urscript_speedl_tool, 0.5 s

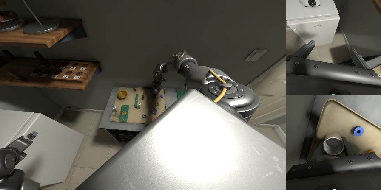R 136 780 615, 0 100 0, 57 0 -82, 55. L -546 474 67, -61 69 38, 54 0 84, 110. Base. Head -41 54. Camera 811, 0 81 59, 100 0 0

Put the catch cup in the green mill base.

speedl(in_tool([0.063, 0.100, -0.061, 0.00, -0.02, 0.38]), a=5) # right
rq_move(153) # right
speedl(in_tool([0.000, 0.000, 0.000, 0.00, 0.00, 0.00]), a=5) # left
rq_move(0) # left
set_base([0.000, 0.000, 0.000])
set_head([0.00, 0.00])
